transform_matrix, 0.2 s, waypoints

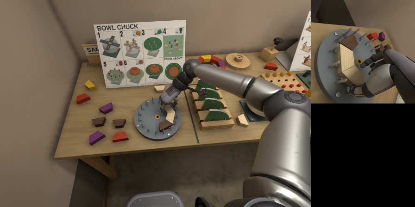R 478 -100 905, 2 -1 -100, -39 92 -1, 31, tips 13 9 105, 13 67 106, 6 37 55, -8 36 49. Base. Head -6 54. Camera 124 -9 1445, 58 -6 -81, -10 -100 0
matrix: -0.922 -0.386 0.016 0.478 -0.387 0.922 -0.007 -0.100 -0.012 -0.012 -1.000 0.905; gripper: 0.031; thumb: 0.013 0.009 0.105; index: 0.013 0.067 0.106; middle: 0.006 0.037 0.055; ring: -0.008 0.036 0.049
base: 0.000 0.000 0.000
head: -0.100 0.949

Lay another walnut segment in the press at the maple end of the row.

matrix: -0.926 -0.378 0.007 0.479 -0.378 0.926 -0.009 -0.090 -0.003 -0.011 -1.000 0.935; gripper: 0.036; thumb: 0.012 0.006 0.105; index: 0.013 0.072 0.106; middle: 0.006 0.037 0.061; ring: -0.008 0.035 0.054
head: -0.098 0.949
